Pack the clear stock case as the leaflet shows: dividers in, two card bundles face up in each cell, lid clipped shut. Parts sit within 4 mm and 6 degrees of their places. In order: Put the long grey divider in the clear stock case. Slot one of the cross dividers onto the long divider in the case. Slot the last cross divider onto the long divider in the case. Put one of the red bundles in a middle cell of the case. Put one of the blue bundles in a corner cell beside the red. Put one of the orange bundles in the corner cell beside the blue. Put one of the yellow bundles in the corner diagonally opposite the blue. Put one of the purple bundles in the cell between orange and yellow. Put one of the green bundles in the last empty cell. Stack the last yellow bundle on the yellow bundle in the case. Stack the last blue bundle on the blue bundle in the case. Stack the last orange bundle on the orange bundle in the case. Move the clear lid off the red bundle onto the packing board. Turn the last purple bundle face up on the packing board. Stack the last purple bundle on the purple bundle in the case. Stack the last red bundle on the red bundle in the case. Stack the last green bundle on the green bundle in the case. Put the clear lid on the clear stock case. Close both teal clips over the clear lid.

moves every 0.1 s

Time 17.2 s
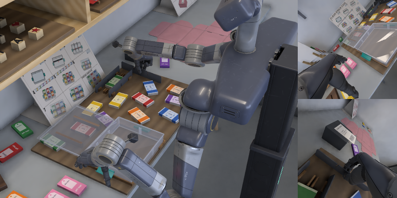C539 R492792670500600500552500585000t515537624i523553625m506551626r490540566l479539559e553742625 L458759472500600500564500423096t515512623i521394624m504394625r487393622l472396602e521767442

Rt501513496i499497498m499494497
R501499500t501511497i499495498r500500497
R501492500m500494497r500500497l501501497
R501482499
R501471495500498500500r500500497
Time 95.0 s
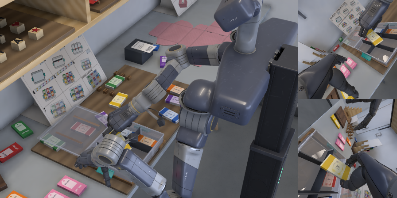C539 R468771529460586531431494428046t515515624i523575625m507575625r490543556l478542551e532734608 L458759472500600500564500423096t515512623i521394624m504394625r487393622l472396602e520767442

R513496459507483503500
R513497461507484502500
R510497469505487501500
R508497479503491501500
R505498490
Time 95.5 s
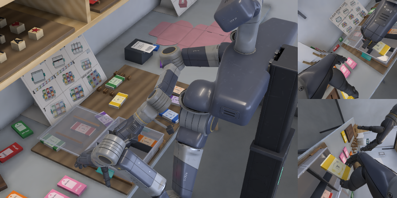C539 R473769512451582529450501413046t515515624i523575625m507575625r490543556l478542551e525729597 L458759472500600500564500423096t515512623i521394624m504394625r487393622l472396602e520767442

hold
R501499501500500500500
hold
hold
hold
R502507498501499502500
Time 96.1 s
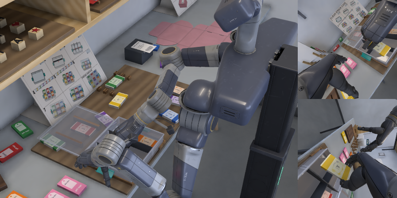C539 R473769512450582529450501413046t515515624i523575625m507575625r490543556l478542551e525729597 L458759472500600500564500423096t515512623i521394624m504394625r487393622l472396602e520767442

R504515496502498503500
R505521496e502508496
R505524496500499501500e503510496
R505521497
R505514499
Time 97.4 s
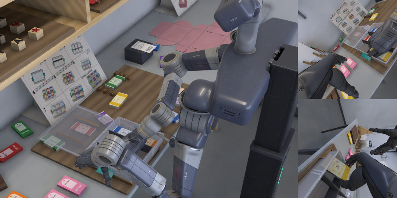C539 R474782510448580529452501412047t516514625i524576625m507575625r490543556l478542551e527736595 L458759472500600500564500423096t515512623i521394624m504394625r487393622l472396602e520767442

Rt500498500i500503500m500503500
Rt500497500i500504500m500504500
Rt500495500i500506500m500506500r500499502l500499501
Rt500498500r500497503l500500503
Rr500499505l501498505
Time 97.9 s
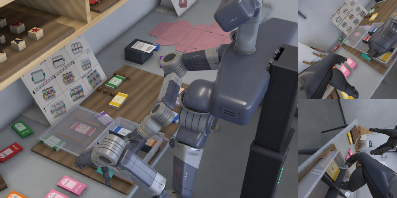C539 R474782510448580529452501412057t515509625i523580625m507582625r490542557l478541552e527736595 L458759472500600500564500423096t515512623i521394624m504394625r487393622l472396602e520767442

R501500500i500504500r500499503l500499503
Ri500504500r500501505l501498504
Ri500505500r500499505
Ri501505500r500499505l501499503
R502499502t500499500i501506500m500502500
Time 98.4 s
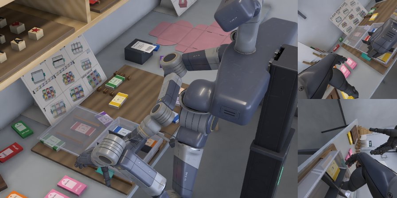C539 R474782510448580529452501412057t515510625i523581625m507583625r490540565l479539558e527736595 L458759472500600500564500423096t515512623i521394624m504394625r487393622l472396602e520767442

R505494508500500499500i501507500l500500502
R509488517499500497500m500501500
R514488532498500496500i501500500e512493533
R520492543497499494500i500497500e521494545
R522496548496499493500e529496548
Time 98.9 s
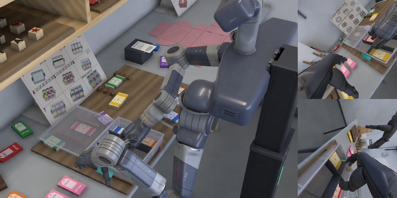C539 R480778522452584526453501412061t515509625i524586625m507584625r490540566l479539560e533734609 L458759472500600500564500423096t515512623i521394624m504394625r487393622l472396602e520767442

R522499549496499492500i499498500e534494547
R523501549497499492500e538491545
R523501548497500492500e541488542
R523501548496500492500e545484539
R522501549496499492500
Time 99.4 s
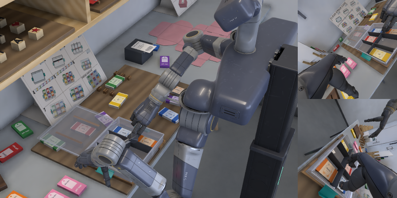C539 R493778549464591519454501411061t515509625i524585625m507584625r490540566l479539560e555728633 L458759472500600500564500423096t515512623i521394624m504394625r487393622l472396602e520767442

R522501549497499492500
R522501549497499492500
R523501549496499492500
R522501549496499492500
R522502549497499492500
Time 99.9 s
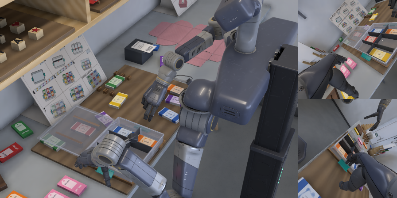C539 R505779575477597512456501410061t515509625i524585625m507584625r490540566l479539560e582717645 L458759472500600500564500423096t515512623i521394624m504394625r487393622l472396602e520767442

R522501549497500492500
R522501548496499493500e541499500
R521502548496499493500
R521503548497499492500
R521506547497499492500
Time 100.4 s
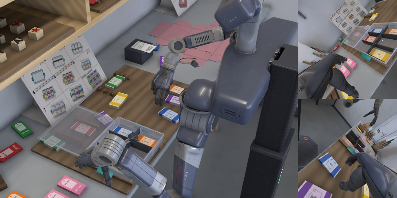C539 R518780601490599505457500409061t515509625i524585625m507584625r490540566l479539560e604717645 L458759472500600500564500423096t515512623i521394624m504394625r487393622l472396602e520767442

R520513545497499492500e513504497
R518518540497499493500e506505498
R513521526e502508498
R507520512499500498500e498507499
R503512504e497506499
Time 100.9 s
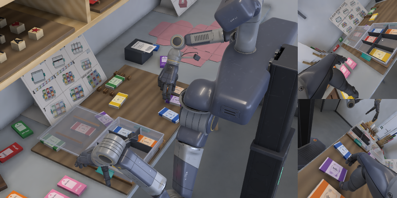C539 R526790619499600499459499409061t515509625i524585625m507584625r490540566l479539560e608721643 L458759472500600500564500423096t515512623i521394624m504394625r487393622l472396602e520767442

hold
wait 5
R500499499
hold
hold
hold
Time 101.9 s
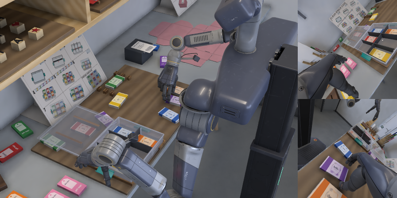C539 R526791619500600500458500409061t515509625i524585625m507584625r490540566l479539560e608722643 L458759472500600500564500423096t515512623i521394624m504394625r487393622l472396602e520767442

R501507499t500504500i500495500m500495500
R500513499
R500512499t500504500i500495500m500495500
R501507500t500504500i500495500m500495500
R501503500t500504500i500495500m500495500
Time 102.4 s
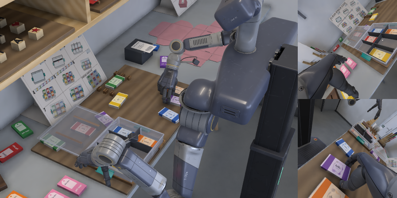C539 R525795619500600500459500409050t516513625i523579625m507578625r490540566l479539560e607725642 L458759472500600500564500423096t515512623i521394624m504394625r487393622l472396602e520767442

Rt499504500i500495500m500495500
Rt500501500i500499500m500499500
Rt500505499i500499500m500498499r500500499l500500499
Rt501510499i500497500m500496499r500500497l501500497
Rt501512498i500495499
Rm499495499r500500497l501501497
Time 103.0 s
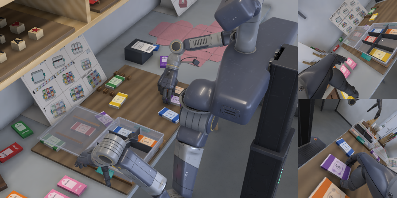C539 R525796619500600500458500409046t516515624i524576626m507576625r490540564l479539558e607725642 L458759472500600500564500423096t515512623i521394624m504394625r487393622l472396602e520767442

Rt500512498i499493499m499493498r500500497l501501497
R500498498r500500497
R498490493501500501500r500500497l500500498
R495481486501500502500t501512499m500493499r500500497l500500498e498490503
R489477473502501504500e495487504
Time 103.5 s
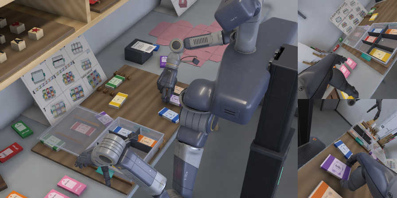C539 R524792616498600501458500409046t515515624i523576625m506576625r490540560l479540554e607723643 L458759472500600500564500423096t515512623i521394624m504394625r487393622l472396602e520767442

R483477460503501506500m500494499r500501498l500501498e490488505
R480479453504501507500
R479482452504502507500
R479483452503502507500t501513498r499501499l500501499e470490504
R479484452503501508500e463487503
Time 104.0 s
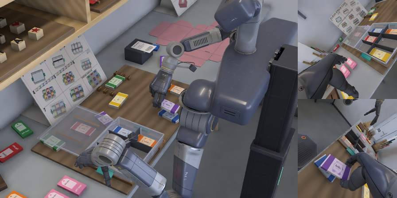C539 R512781592487599508456501410046t515515624i523575625m506575625r490541558l479541552e596717646 L458759472500600500564500423096t515512623i521394624m504394625r487393622l472396602e520767442

R479484452503501508500e458487501
R479484451503502508500r500501499e454490498
R479484451503502508500e449491493
R479484452503502508500e447498487
R479484452503502508500e447505482
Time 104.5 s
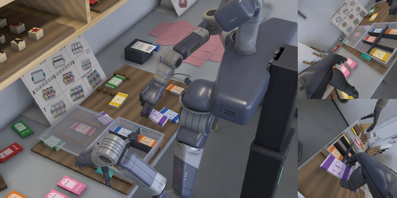C539 R499772566473595515454501411045t516515624i523576625m506575625r490542556l478542551e570711643 L458759472500600500564500423096t515512623i521394624m504394625r487393622l472396602e520767442

R479484452503502507500e446507477
R479485452504502508500e445506470
R479487452504501508500
R479493452503501508500
R480501455503502507500
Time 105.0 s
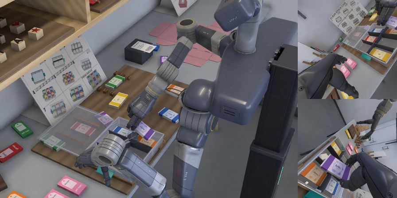C539 R486765539461589522451500413045t516515624i523576625m506575625r490542556l478542551e541715626 L458759472500600500564500423096t515512623i521394624m504394625r487393622l472396602e520767442

R487510469502501505500e474509470
R495516485501500503500
R499512496
R501504500500500501500t499512499r500501499
hold
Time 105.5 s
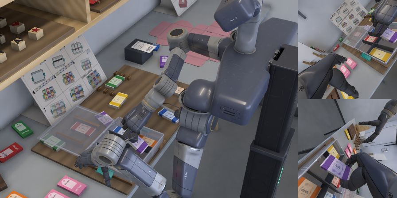C539 R482770530457587525450500413045t516515624i523576625m506575625r490542556l478542551e533719617 L458759472500600500564500423096t515512623i521394624m504394625r487393622l472396602e520767442

R502500501
hold
Rt501513498
hold
hold
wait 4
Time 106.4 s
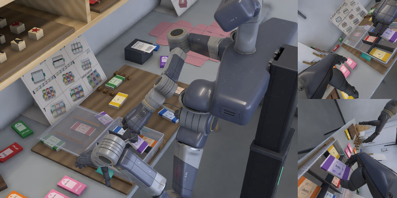C539 R482771530457587525450500413045t515515624i523575625m506575625r490543556l478542551e533719617 L458759472500600500564500423096t515512623i521394624m504394625r487393622l472396602e520767442

R503506500499500501500
R504514498
R505521497499499501500
R505525497
R504521499
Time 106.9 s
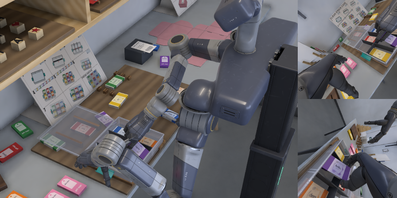C539 R484781529455586524451498413045t515515624i523575625m506575625r490543556l478542551e535727616 L458759472500600500564500423096t515512623i521394624m504394625r487393622l472396602e520767442

R504513499
R503506500
hold
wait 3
R501499499
R501499497500501500500
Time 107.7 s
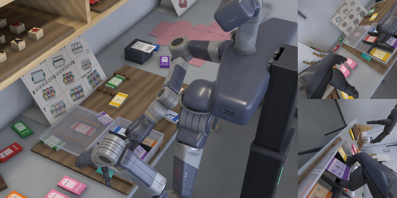C539 R484783529455586523451498413045t515515624i523575625m506575625r490543556l478542551e536729616 L458759472500600500564500423096t515512623i521394624m504394625r487393622l472396602e520767442

hold
hold
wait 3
R502500500t501506500i500497500m500497500
R501501500t500499500i500499500m500499500
Rt500498500i500501500m500501500
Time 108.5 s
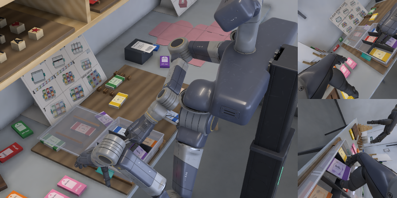C539 R484783528456586524450498413047t515514625i523576626m506576626r490543556l478542551e535730615 L458759472500600500564500423096t515512623i521394624m504394625r487393622l472396602e520767442

Rt500498500i500503500m500503500
Rt500497500i500505500m500504500
Rt500496500i500506500m500506500r500499502l500499501
Rt500498500i500505500m500505500r500497503l500499504
Rr500498506l500499503
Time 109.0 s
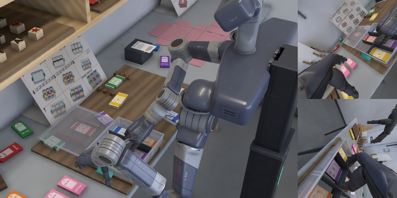C539 R484784528456586524450498413057t515510625i523581626m506582625r490541557l478541552e535730615 L458759472500600500564500423096t515512623i521394624m504394625r487393622l472396602e520767442

R501498502t500501500m500501500r500499504l501499505
R500493509499503500500l500500503e502493506
R498488519498507499500r500501504l500500503
R495489534496511499500l500500502
R493492546494515498500
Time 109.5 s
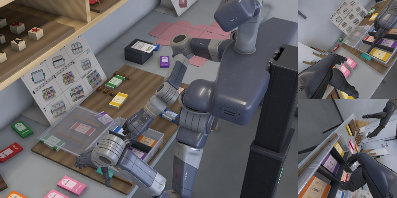C539 R482780536459588525442496419058t515510625i523583626m506583625r490541564l478540558e539728621 L458759472500600500564500423096t515512623i521394624m504394625r487393622l472396602e520767442

R493496552494517498500r500500502
R492498552494518498500r500499501l501499501e530502524
R492499551494518498500r500499501e529501521
R492500551494518498500e528501518
R492501551494517498500e527501515
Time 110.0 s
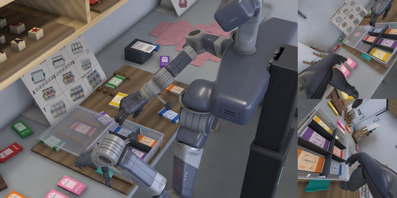C539 R478779565471592526418490443058t515510625i523583626m506583625r490540566l479539559e556729633 L458759472500600500564500423096t515512623i521394624m504394625r487393622l472396602e520767442

R491500552494517498500e525501512
R492500552494518499500e523500510
R492500552494518499500
R492500552494517498500
R492500551494517498500
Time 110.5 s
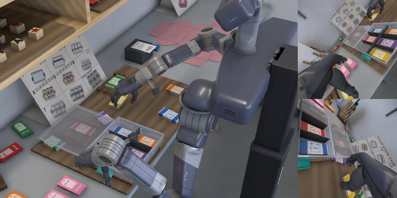C539 R474780594483596522404488475058t515510625i523583626m506583625r490540566l479539559e569729639 L458759472500600500564500423096t515512623i521394624m504394625r487393622l472396602e520767442

R492500551494517498500
R492500552494518498500e507497503
R492500552494518498500e504495503
R492500552494517499500e501498501
R492500552494517499500e498499500
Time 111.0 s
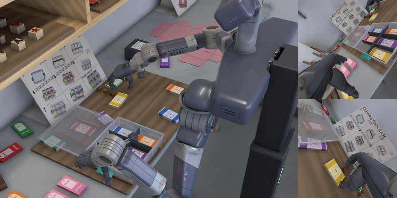C539 R469780622492599514401491509058t515510625i523583626m506583625r490540566l479539559e573728640 L458759472500600500564500423096t515512623i521394624m504394625r487393622l472396602e520767442

R492500552494518498500e494496500
R492501552495518498500e491495499
R492504551495517499500
R492510549494516499500
R494517545495515499500
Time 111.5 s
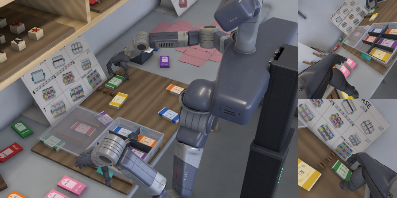C539 R465783650499600503409498541058t515510625i523583626m506583625r490540566l479539559e568728639 L458759472500600500564500423096t515512623i521394624m504394625r487393622l472396602e520767442

R496520530497510499500
R499519514499505499500
R500512504
R501503501
hold
